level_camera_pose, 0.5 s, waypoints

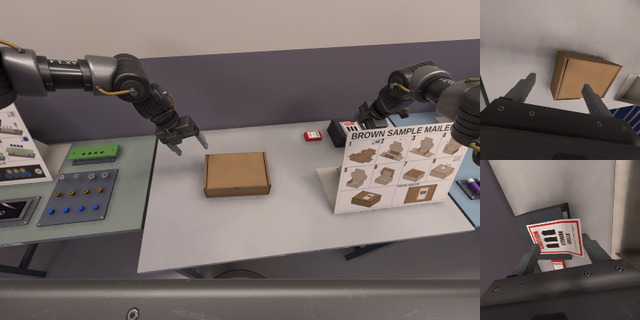R 477 587 570, -2 97 26, 10 26 -96, 80. L -165 530 427, 31 95 1, 95 -31 5, 90. Base. Head 0 54. Camera 687, 0 81 58, 100 0 0
R619647392498597526510526404080 L459633357531595501595469505090 B500500500 E500500

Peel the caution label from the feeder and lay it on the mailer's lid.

R619643394
